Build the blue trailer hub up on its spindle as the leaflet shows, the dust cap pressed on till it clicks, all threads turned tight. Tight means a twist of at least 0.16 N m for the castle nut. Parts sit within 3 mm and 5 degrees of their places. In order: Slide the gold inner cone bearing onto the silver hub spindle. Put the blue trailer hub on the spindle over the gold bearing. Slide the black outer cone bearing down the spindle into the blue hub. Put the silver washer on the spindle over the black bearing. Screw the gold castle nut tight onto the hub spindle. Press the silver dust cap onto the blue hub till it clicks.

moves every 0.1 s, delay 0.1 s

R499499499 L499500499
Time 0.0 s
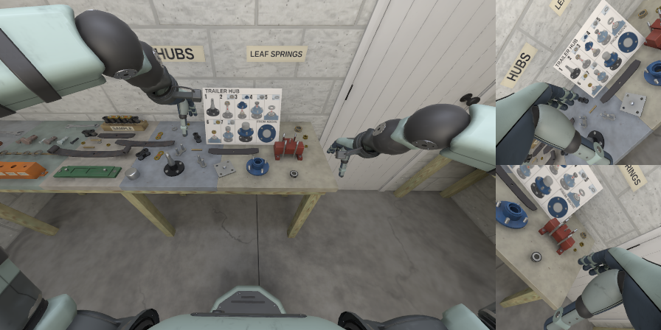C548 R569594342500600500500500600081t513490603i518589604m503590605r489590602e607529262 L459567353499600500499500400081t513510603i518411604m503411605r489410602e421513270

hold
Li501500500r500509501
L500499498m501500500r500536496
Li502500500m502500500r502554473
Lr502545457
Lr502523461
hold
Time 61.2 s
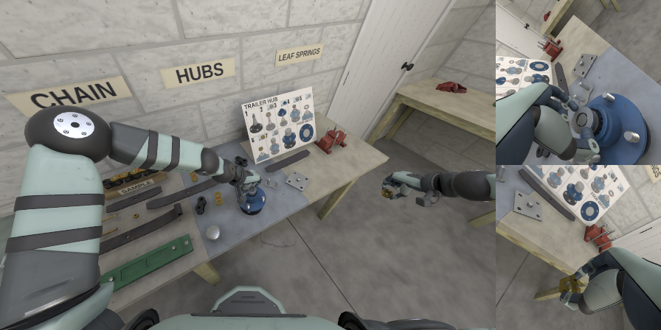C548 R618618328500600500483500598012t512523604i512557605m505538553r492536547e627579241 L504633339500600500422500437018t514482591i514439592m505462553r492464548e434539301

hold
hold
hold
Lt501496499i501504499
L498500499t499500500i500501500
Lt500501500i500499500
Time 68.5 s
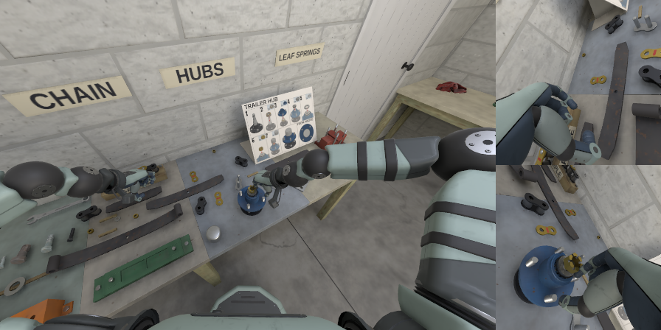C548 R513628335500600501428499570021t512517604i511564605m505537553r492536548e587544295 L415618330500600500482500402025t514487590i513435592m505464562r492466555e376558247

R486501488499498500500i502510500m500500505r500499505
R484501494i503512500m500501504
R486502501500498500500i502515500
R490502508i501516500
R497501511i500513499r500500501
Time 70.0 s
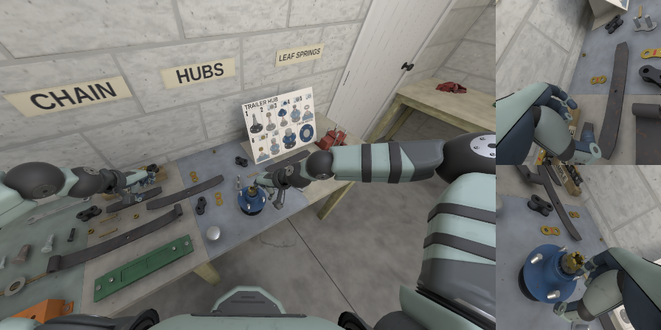C548 R514629334500600500425500566030t512509604i511565605m505537562r492534555e589545295 L415619330500600500482500402025t514487590i513435592m505464562r492466555e376558247

R486501493i501501500
R486501498500499500500i501505501
R488501502i501508501
R493501507500499500500i500511501
R498501511i499513501
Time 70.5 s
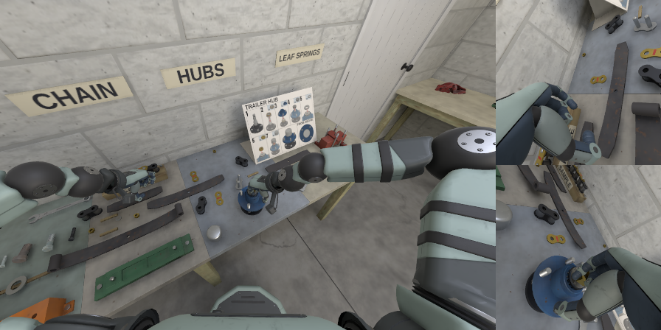C548 R508629332500600500424500565026t512509604i514559605m505537562r492534555e585544298 L415619330501600500482500402025t514487590i513435592m505464562r492466555e376558248

R504501512500499500500i498512500
R511500512i497512500
R516500509
R517501504i498499500
R515501497500500500500i497494500
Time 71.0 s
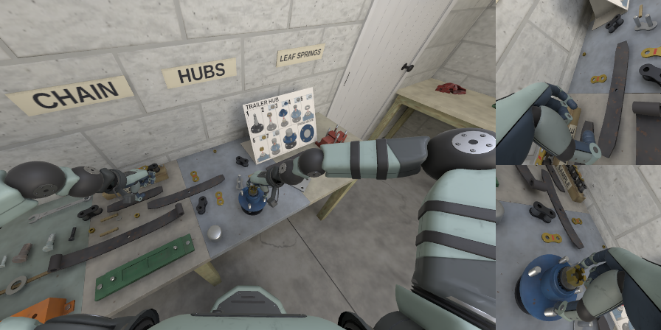C548 R510629337500600500422500563037t512509604i514579605m505537562r492534555e586546297 L415619330501600500482500402025t514487590i513435592m505464562r492466555e377557248

R512500492i498491500
R506500488500499499500i499489501
R501500486500498499500i502488501
R494500485i502489501
R488500485i503491500
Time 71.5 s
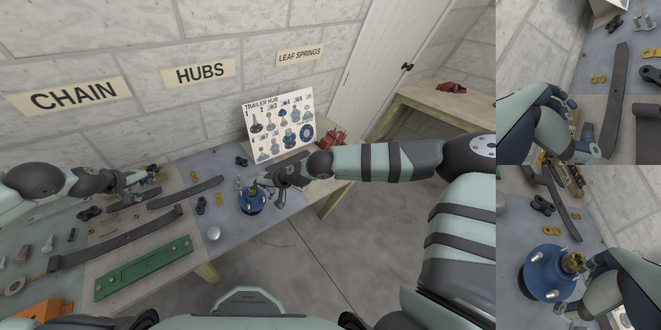C548 R514629335500600501423500563034t512508604i510573605m505537562r492534555e589545294 L415619330500600500482500402025t514487590i513435592m505464562r492466555e376558247

R483500490499498500500e490503507
R483501498500498500500i501503500
R488502504i501507501
R494501509500499500500i500510501
R500501512i499512501
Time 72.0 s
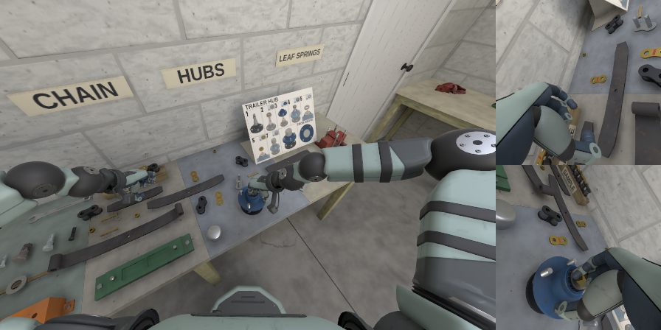C548 R508629332500600500421500561027t512509604i514560605m505537562r492534555e586546298 L415619330501600500482500402025t514487590i513435592m505464562r492466555e377558248

R506500512500500500500i498511500
R512500511500500500500i497509499
R516501508i497502499
R517500503500500500500i497496500
R515500497i498492501
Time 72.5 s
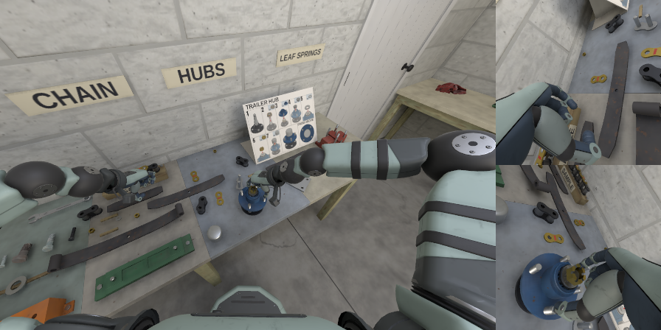C548 R511630337500600500420500560037t512509604i514580604m505537562r492534555e587547297 L415619330501600500482500402025t514487590i513435592m505464562r492466555e377557248

R510500491i499489501
R505500488500499499500i501488501
R499500485i502488501
R492500484500498500500i502490500
R487501487i502496500
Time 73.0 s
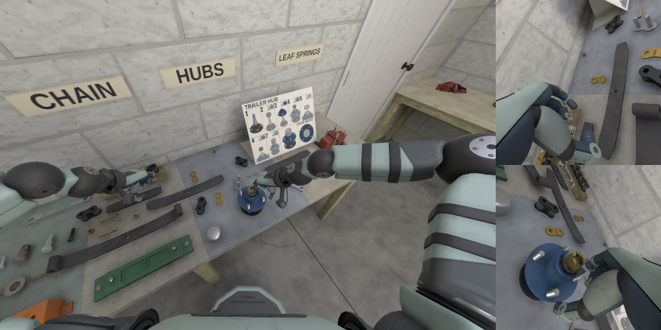C548 R514630335500600500420500560032t512508604i511568605m505537562r492534555e589546295 L415619330500600500482500402025t514487590i513435592m505464562r492466555e376558247

R484501493500498500500
R485501499499498500500i501506501
R488501505i501509501
R494501509500499500500i500511501
R501501512i499511500
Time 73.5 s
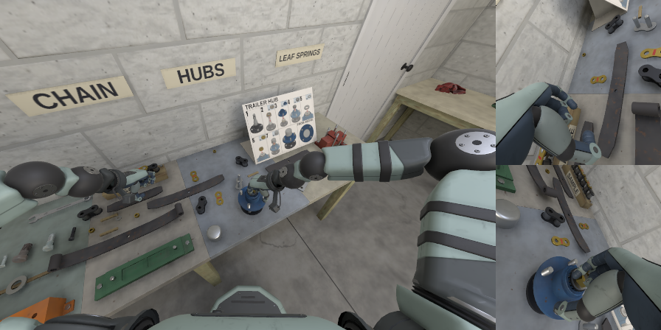C548 R508630333500600500418500557027t512509604i514561605m505537562r492534555e585546298 L415619330501600500482500402025t514487590i513435592m505464562r492466555e377558248

R508500512i498510500
R513500511500500500500i499507500
R516500507i498500500
R516500501i498495500
R514500496500500499500i498491500
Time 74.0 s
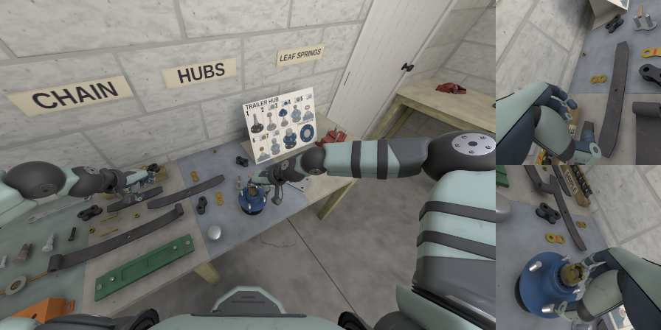C548 R511630337500600500417500556037t512509604i515580605m505537562r492534555e587546297 L415619330501600500482500402025t514487590i513435592m505464562r492466555e377557248

R510500491500499499500i498488500
R504500486i500487500e507503497
R498500484500498500500i502487501e504503499
R492500484i502490501
R486500487i502497501
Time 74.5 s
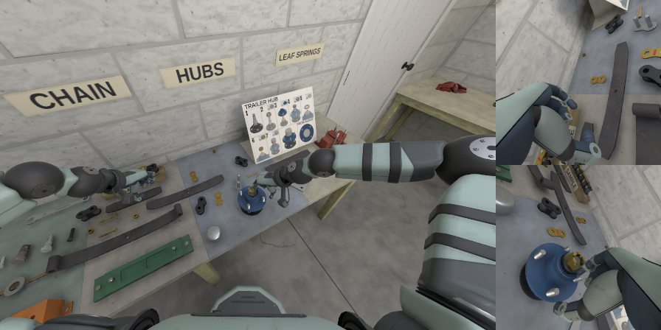C548 R514630334500600500417500556031t512508604i511567604m505537562r492534555e590546294 L415618330500600500482500402025t514487590i513435592m505464562r492466555e376558247

R484500494500498500500
R485501500i501505501
R490501506i500509501
R496501510500499500500t500502500i499503500
R501500513t500505500
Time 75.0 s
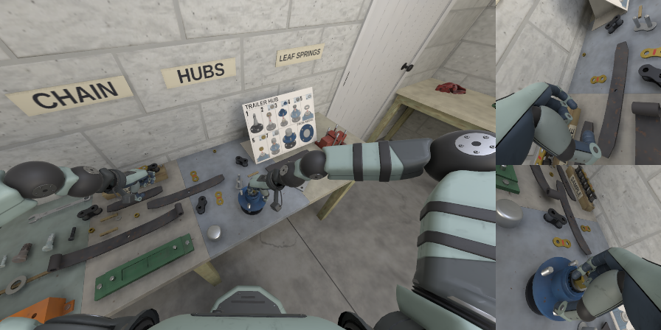C548 R508630333500600500416500554027t512509604i514560605m505537562r492534555e586546298 L415618330501600500482500402025t514487590i513435592m505464562r492466555e377557248

R506500515t500506500
R512499516501501500500t500506500
R513499517t500503500i496501500
R501499518t500507499i496495499m500500498r500500498
R489498518t501511498i496489497m500500497
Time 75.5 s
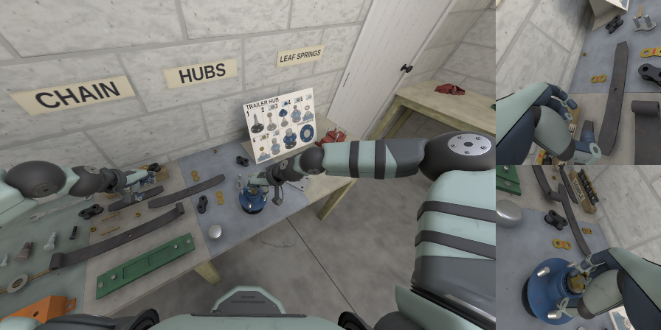C547 R509630336500600498413501550021t513515604i518560605m505537562r492534555e587547300 L416618331501600500482501402025t514487590i513435592m505464562r492466555e378557250

R490498516t500501500i496506500m500500501r500500501
Rt500497501i497506501
R502499501501501500500t499495501i497508501
Ri498503500
R500498496501497500500t499498500i499501500
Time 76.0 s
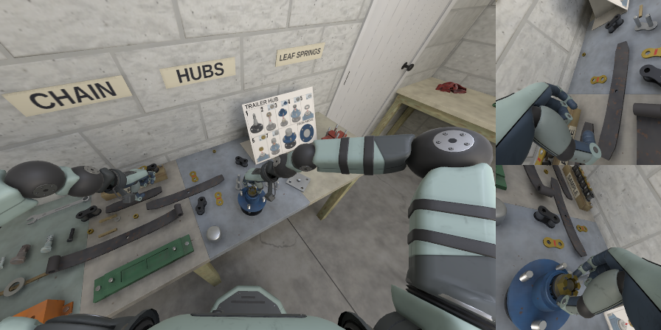C548 R505630339500600500415500553021t513517604i513563606m505537562r492534556e581547299 L415619330500600500482500402025t514487590i513435592m505464562r492466555e377557247

R499499497500485500500
R500499499500471500500
R501500499500464500500
R501499499500465500500
R501499498500478500500
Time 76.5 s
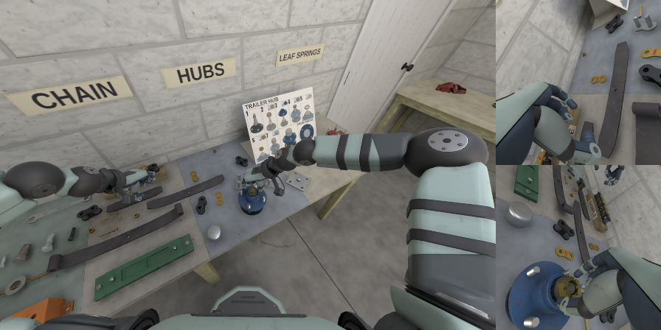C548 R504629339500600500402500519023t512515604i512564606m505537563r492534556e580547301 L415619330501600500482500402025t514487590i513435592m505464562r492466555e377558247

R501499498e498505503
Re501505502
hold
hold
hold
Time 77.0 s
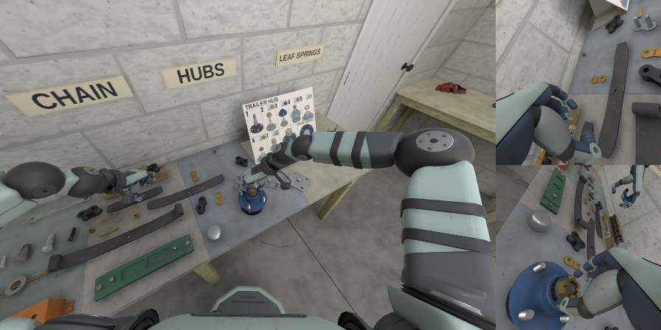C548 R504629339500600500400500500023t512515604i512564606m505537563r492534556e578548302 L415619330501600500482500402025t514487590i513435592m505464562r492466555e377558247

R500499499500502500500t500504500i500495500
R500499499500503500500t500508500i500492500
R501500499500503500500t500511500i501489500
R502500499500502501500t500505500i500493500
R501500499500502501500t500501499i500498499r500500499
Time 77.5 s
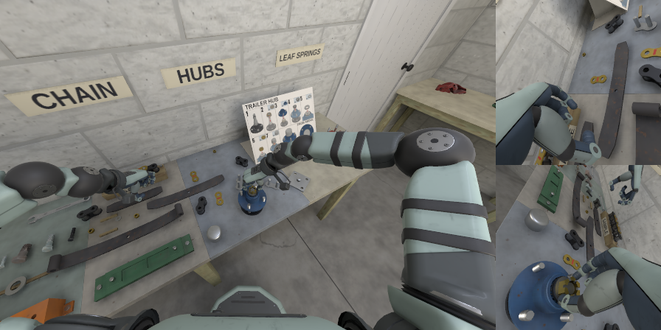C548 R504629339501600500400501503015t512520605i512557606m506537563r492534556e578548302 L415619330501600500482500402025t514487590i513435592m505464562r492466555e377558247

R500500499500504500500t502516495i503483494m500500498r500500498
R501500499500514500500t504530488i506470486m500500497r500500497
R501499499500525500500t506540480i508463478
R501499499500529500500i507464479m500500497r500500498
R501499499500530500500m500500497r500500498
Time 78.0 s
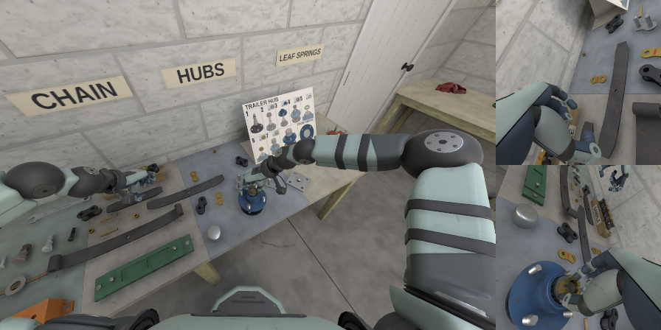C548 R504630339500600500403500524012t512521604i513554605m506537560r492534553e581548300 L415619330501600500482500402025t514487590i513435592m505464562r492466555e377558247

R501499499501530500500r500500498
R501499499501530500500i507463478m500500497r500500498
R501499499500530500500e487495503
R501499499500530500500i507463478m500500497r500500498
R502499499500530500500
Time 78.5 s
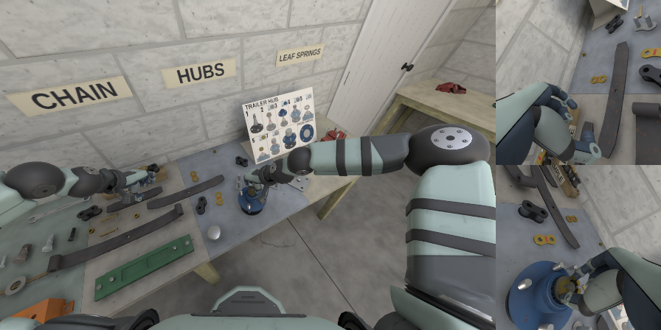C548 R504630339500600500431500572011t511522604i514555605m506537556r492534551e578545300 L415619330501600500482500402025t514487590i513435592m505464562r492466555e377558247

R502499500500531500500
R503499500500531499500t511538480m500501498r500501498
R503498500500530499500e465496504
R504498500500523500500t515538480
R504498500500515500500
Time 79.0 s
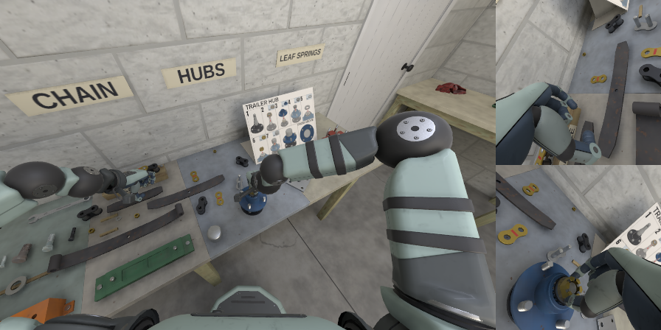C548 R504630339500600500479500598010t504523603i515554605m506538553r492535548e563541302 L415619330501600500482500402025t514487590i513435592m505464562r492466555e377557248

R505498499500512499500t519538480r500501499
R505498499500511499500t520538480i505465479
R502499498500496500500
hold
Rt521538479
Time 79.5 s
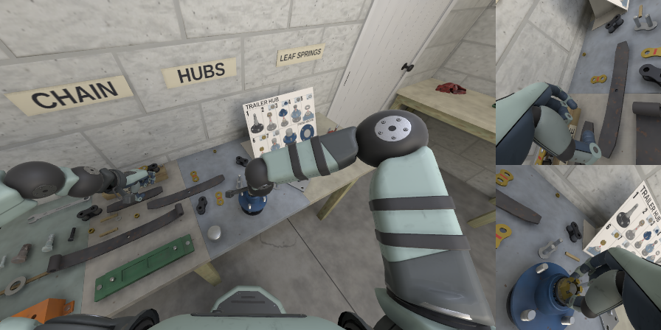C548 R505630339500600501493499600010t503523603i515553605m506538553r492536547e558541303 L416619330501600500482500402025t514487590i513435592m505464562r492466555e378557247

hold
hold
R500499498500500500500t520539479i506466480
hold
hold
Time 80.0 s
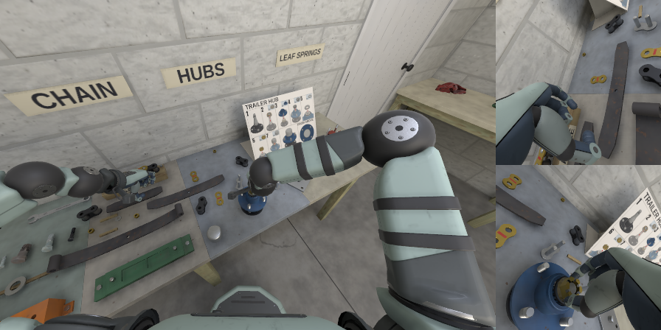C548 R504630339500600501489499599011t505523603i515554605m506538553r492536547e559541302 L415619330501600500482500402025t514487590i513435592m505464562r492466555e377558247

hold
R501499498500500500500t520539478i507466481
hold
hold
hold
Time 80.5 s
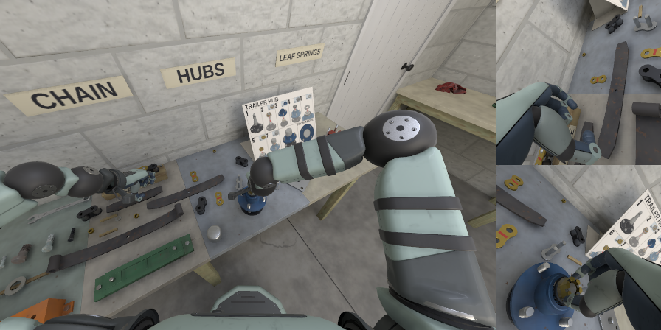C548 R504630339499600501488499599011t506522604i514554605m506538553r492536547e559541302 L415619330501600500482500402025t514487590i513435592m505464562r492466555e377558247

Rt516529488i504474488
Rt505509499i500492498
R501498498499502500500t500499500i500501500
hold
R502492499500501500500t501499500
R502486499i500499500
R502484499t501497500i500502500
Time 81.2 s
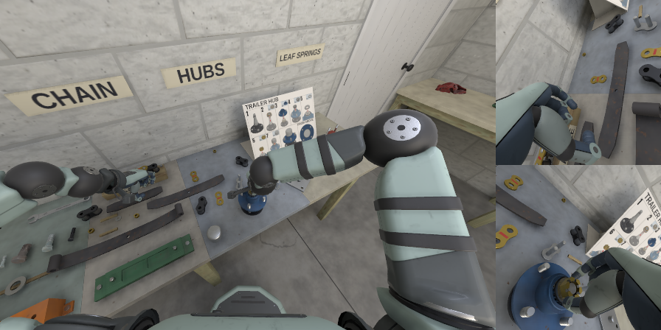C548 R504628339499600500489500599015t506520604i514557606m506538553r492536547e559540302 L415619330501600500482500402025t514487590i513435592m505464562r492466555e377558247

R501486499t503493500i500507500m500499503r500499503
R501492499t504493500i499508500m500500505r500498505
Rt504496501i499505500m500500505r500498506
Rt503499501m500500505r500499505
Rm500499504r500500504
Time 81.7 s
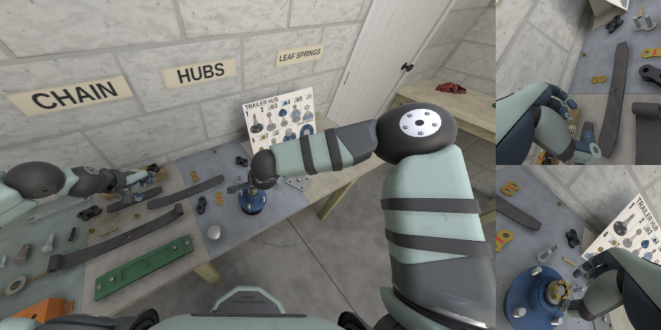C548 R504623339499600500489500599024t510514604i513564606m506538557r492534551e560537300 L415619330501600500482500402025t514487590i513435592m505464562r492466555e377558248

Rt502501500
Rt501498500i500504500m499500505
Rt501491501i502512501m499503520
Rt500482500i504520500m499522538
Rt501478498i505520498m500543539
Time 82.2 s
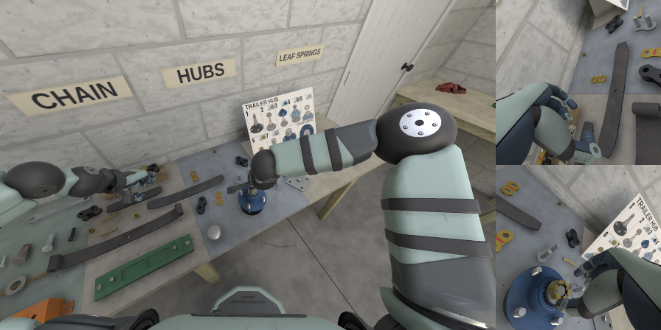C548 R504623339499600500489500599028t512512605i513568606m505536566r492534555e560537300 L415619330501600500482500402025t514487590i513435592m505464562r492466555e377558248

Ri506514498m500546525
Rm502535508
Rt500496499m501518500
hold
hold
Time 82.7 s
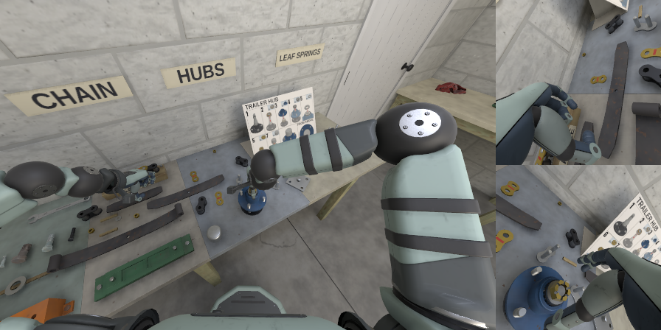C548 R504623339499600500489500599081t513490603i520589604m505587606r492534555e560537300 L415619330501600500482500402025t514487590i513435592m505464562r492466555e377558248

R495498495500496500500t500506501i500499500m500498500
R489496489500492500500t500509501i500496501m500494500
R483495482500488500500t500508501i500494501
R479495477500485500500i500493500m500494500
R475498475500483500500t500505501i500497501m500498501
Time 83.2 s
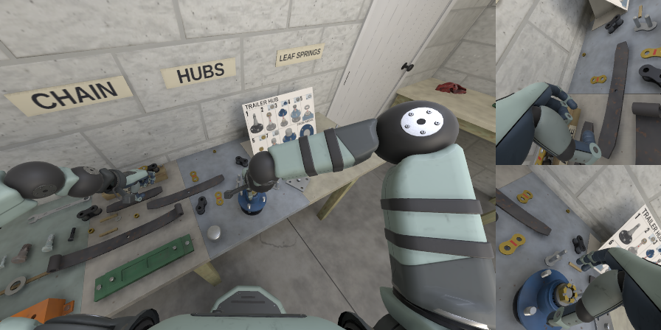C548 R499622335500600500478500598076t513497604i520585605m505585605r492534555e559536300 L415619330501600500482500402025t514487590i513435592m505464562r492466555e377558247

R474501475500482500500t500512501i500494501m500494500r500500498
R475505476500482500500t500499500i500499500m500498500r500500501e492507504
R477508477500482500500r500500501
R479511477500482500500r500500501
R480513478500482501500
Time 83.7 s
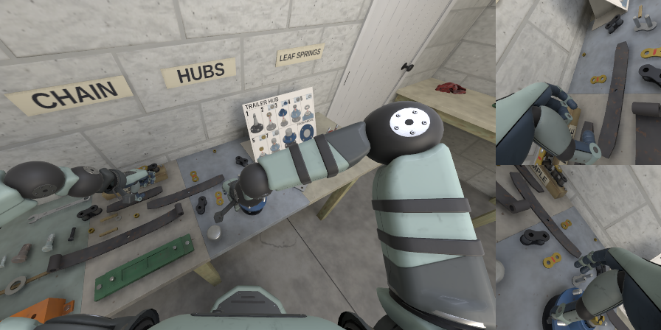C548 R486624322500600500448500585066t513501605i520580606m505580605r492534555e555537301 L415619330501600500482500402025t514487590i513435592m505464562r492466555e377557248

R480516479500482501500t500499500
R480518480500482500500
R481519481500483500500
R483519482500484500500
R487515486500488501500
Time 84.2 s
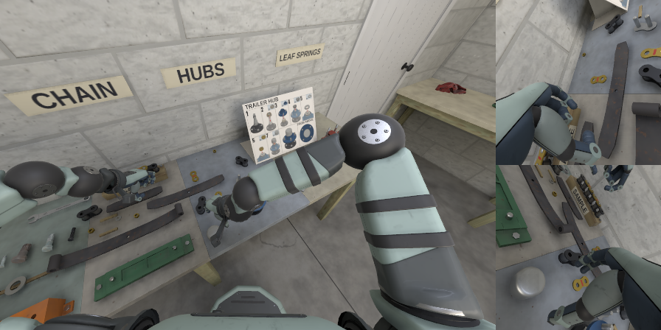C548 R474633311500600500423500563070t513498605i520580605m505580605r492534555e549544304 L415619330501600500482500402025t514487590i513435592m505464562r492466555e377557248

R492510490500492501500
R497505495500496500500
R500501498
hold
hold
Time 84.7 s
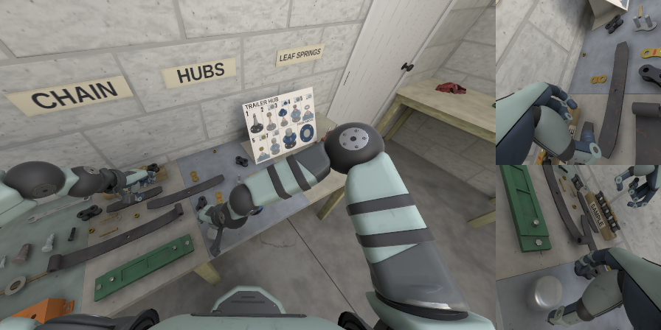C548 R470638307500600500415500552070t513498605i520580605m505580605r492534555e547549306 L415619330501600500482500402025t514487590i513435592m505464562r492466555e377557248

hold
R500510499t500501500i500498500m500498500
R499520499t500502500i500499500m500499500e496519506
R499525499t500511501i500495501m500494500r500500499
R500526499t500502500i500498500m500497500r500499500
R500524499t500504500i500495500m500495500r500500501
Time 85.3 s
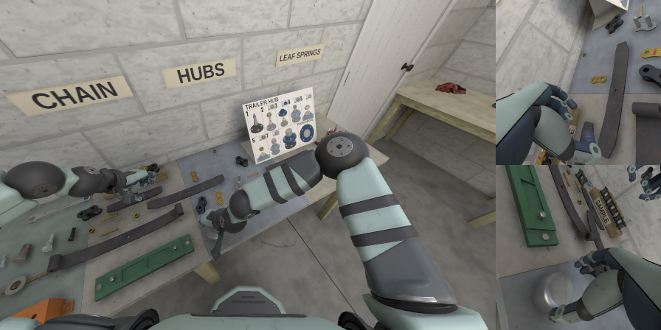C548 R469647307500600500415500552062t513503605i520578606m505577605r492534555e545555307 L415619330501600500482500402025t514487590i513435592m505464562r492466555e377557248

R500519498t500504499i500493499m500494500r500500501
R501510499t500508500i500490500m500490500
Rt500510500i500489500m500489500
Rt500499500i500499500m501500500
Rt500510499i499497499m500497499r500500499
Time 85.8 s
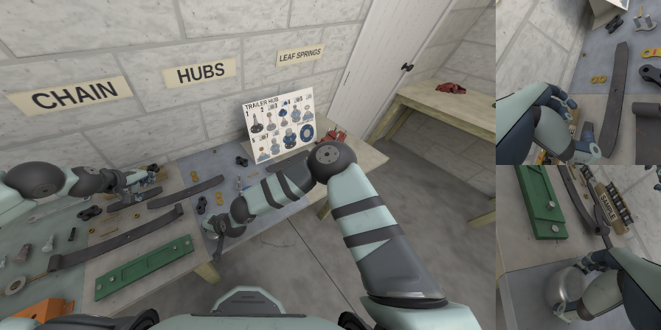C548 R469654307500600500415500552050t513506605i520568606m505569606r492534556e543561308 L415619330501600500482500402025t514487590i513435592m505464562r492466555e377557248

Rt501521497i499493499m500493498r500500497
Rt502528495i499488499m499488497
R501498499
R501488499t502527495i499485498m500485497r500500498
R503477501r500500498
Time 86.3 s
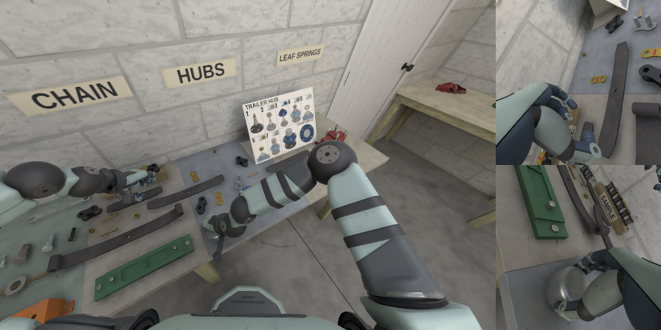C548 R469653307500600500415500552048t513509604i520569605m505570605r492534553e543561308 L415619330501600500482500402025t514487590i513435592m505464562r492466555e377557248

R508465505r500500498
R514457510500502500500e523471494
R521455517500504500500r500500498
R526458522500504500500
R530462525500505500500
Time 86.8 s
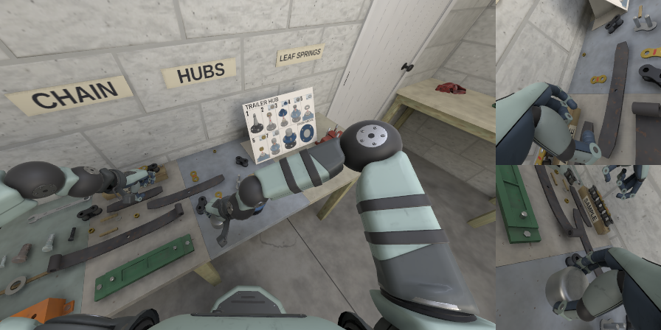C548 R476633314500600500417500555048t513509605i520568605m506569605r492534550e553547306 L415619330501600500482500402025t514487590i513435592m505464562r492466555e377557248

R532467527500505500500r500501498
R535473529500505500500
R537479531500505500500
R538486532499504500500
R536492530500504500500r500501499e527506494
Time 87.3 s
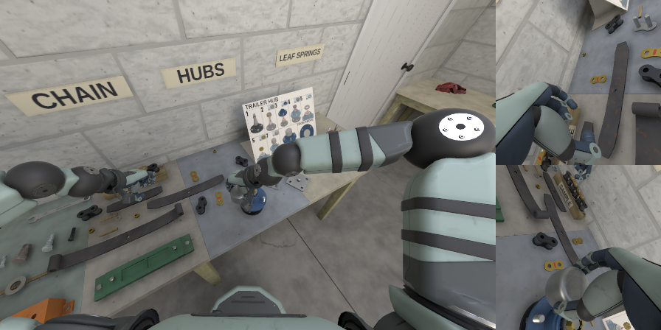C548 R494618330500600500422500563048t513509605i520568605m506569605r492535548e572538299 L415619330501600500482500402025t514487590i513435592m505464562r492466555e377558248

R528497523500503500500
R520498516500502500500
R510499507
R503499501
hold
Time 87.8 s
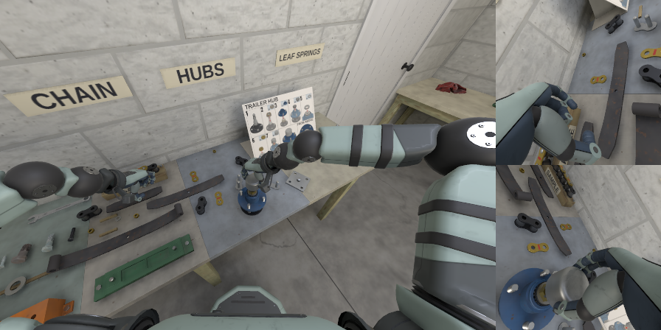C548 R505617339500600500424500566048t513509605i520568605m506569605r492536547e582540296 L415619330501600500482500402025t514487590i513435592m505464562r492466555e376558247

hold
R501510498t503533492i498483497m499483495
R501520498t505545484i497476495m499477493
R501525498t505547482i497475494m499476492
R500524498t505548481i498474494m499475492
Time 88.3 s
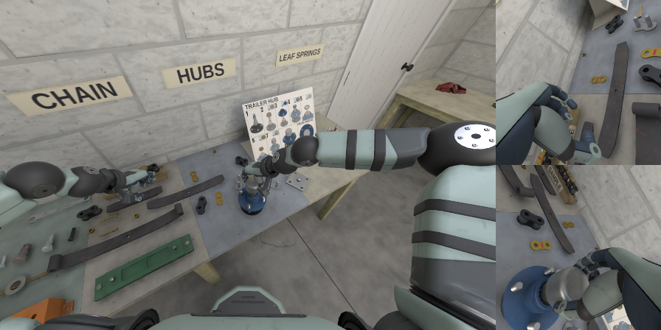C548 R504622339500600500425500566047t513509605i520568605m505569605r492536547e581542298 L415619330501600500482500402025t514487590i513435592m505464562r492466555e377558248

R500520498
R501515499
R502513499
R501512499t504545483i497476494m500476492
R502515499t503542485i497478495m501479493
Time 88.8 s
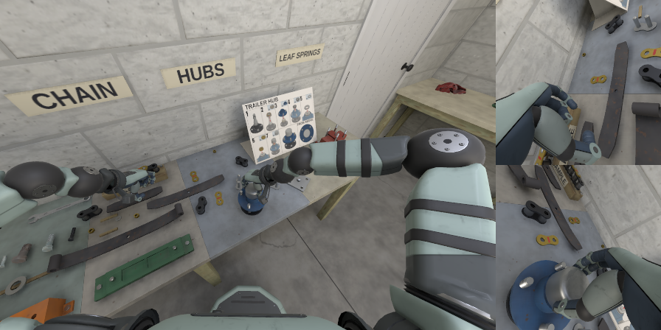C548 R504631340499600500425499566046t514509605i521567605m504568605r492536547e580548301 L415619330501600500482500402025t514487590i513435592m505464562r492466555e377558248

R502519499t502540488i498480496m501480495
Rt502539488m501481495
R503512499m500482495
hold
R504509499t502541488m499482495
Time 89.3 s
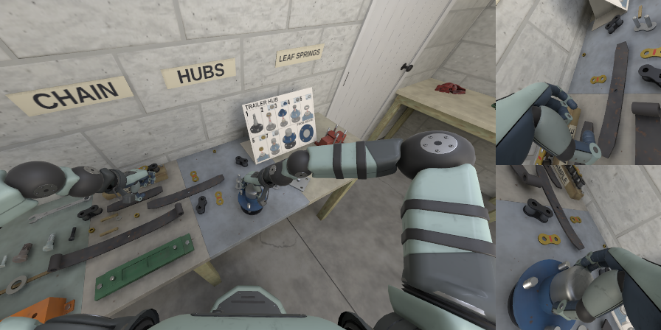C547 R504634340499600501425499566046t514507604i521566605m505567604r492536547e580550303 L415619331501600500482500402025t514487590i513435592m505464562r492466555e377557249

R504508499t503544485i497480495m499480494
R504503499t503545485
R504498500e501501500
R504497500i498479495m500479494
hold
hold
